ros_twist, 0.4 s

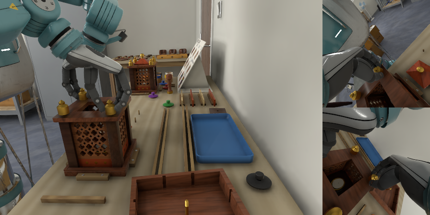R 429 -52 1001, -1 1 -100, 94 35 0, 17, tips 15 31 124, 24 62 125, 6 63 125. L 319 61 998, 0 1 -100, 99 -17 0, 16, tips 15 -31 124, 23 -62 125, 6 -63 125. Base. Camera 590 -494 1153, -9 94 -34, 100 8 -5

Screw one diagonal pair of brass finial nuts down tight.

right_twist: {linear: {x: 0.000, y: 0.001, z: 0.002}, angular: {x: -0.01, y: -0.01, z: 0.15}}
right_gripper: {position: 0.018}
right_thumb: {thumb_x: -0.007, thumb_y: -0.048, thumb_z: 0.015}
right_index: {index_x: 0.004, index_y: 0.026, index_z: 0.007}
right_middle: {middle_x: 0.000, middle_y: 0.025, middle_z: 0.009}
left_twist: {linear: {x: 0.000, y: 0.000, z: 0.001}, angular: {x: 0.00, y: 0.00, z: 0.14}}
left_gripper: {position: 0.017}
left_thumb: {thumb_x: 0.000, thumb_y: 0.045, thumb_z: 0.014}
left_index: {index_x: 0.003, index_y: -0.021, index_z: 0.006}
left_middle: {middle_x: 0.001, middle_y: -0.027, middle_z: 0.011}
cmd_vel: {linear: {x: 0.000, y: 0.000}, angular: {z: 0.000}}
